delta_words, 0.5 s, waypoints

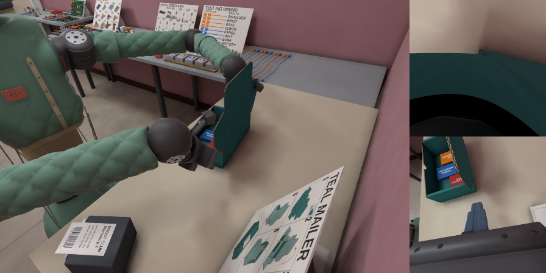R -16 448 473, 33 76 56, 84 3 -54, 0. L 108 545 786, 13 99 -7, -49 0 -87, 9. Base. Camera 586, -4 62 78, 100 6 0

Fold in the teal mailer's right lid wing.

R right 51 up 2 away 30 tipaway 1 ccw 3 tipright 3 L right 0 tipaway 0 close 9 B500500500
